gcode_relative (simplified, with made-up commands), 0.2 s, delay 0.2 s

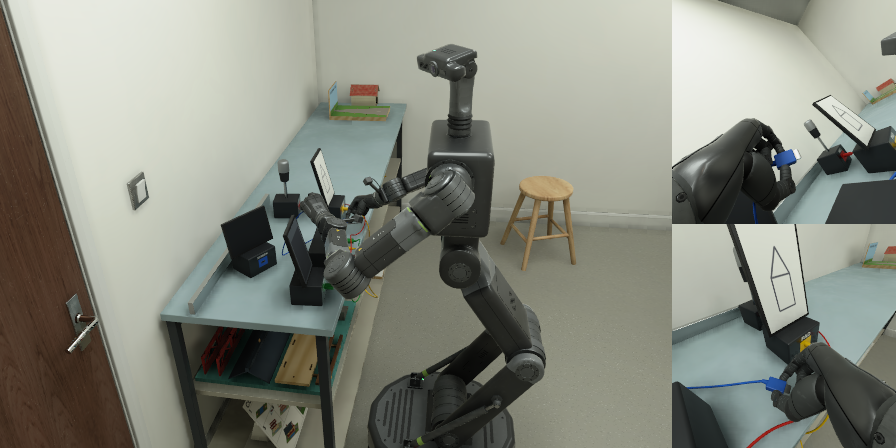R 369 -356 56, 56 32 -76, 50 -87 0, 6, tips 18 33 123, 15 63 124, 7 45 63, -10 43 56, -22 41 51. L 465 -172 187, 47 -67 -57, -35 45 -82, 5, tips 17 -32 106, 18 -61 108, 7 -45 63, -10 -43 56, -22 -41 51. Base. Camera 17 1538 1078, 18 -86 -47, -98 -18 -5

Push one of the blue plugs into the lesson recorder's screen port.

T1 G91 G1 X22.6 Y18.4 Z30.1 A2.5 B1.7 C4.0 S0.0
T1 M100 (thumb) 0.0 4.0 -1.8
T1 M100 (index) 1.6 -4.2 -1.1
T2 G91 G1 X11.9 Y12.4 Z13.5 A-2.1 B3.5 C6.1 S0.0
